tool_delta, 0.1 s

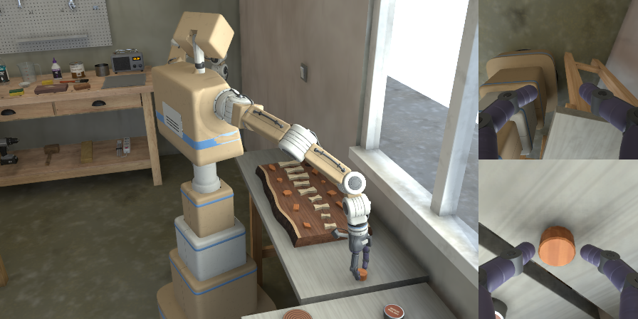R 357 969 1110, 13 99 -9, 56 0 83, 44, tips 0 -31 146, 0 30 147. L -121 829 2194, 0 100 0, 89 0 47, 40, tips 0 29 146, 0 -28 146. Base. Camera 996, -2 45 89, 100 4 0

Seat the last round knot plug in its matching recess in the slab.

R501499502500500500492t500504500i500495500 L500500500500500500499t500500500i500501500 B500500500
